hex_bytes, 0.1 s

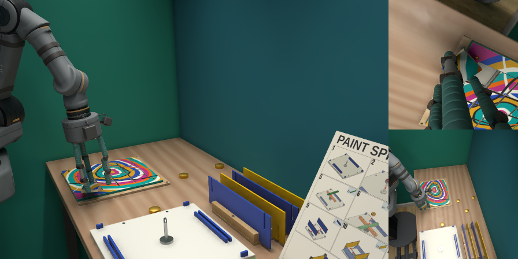R -308 463 1133, 12 99 1, -99 12 -7, 57. Base. Camera 522, -1 27 96, 100 5 0

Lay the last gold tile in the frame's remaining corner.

7BF8268078028409F292C800800800
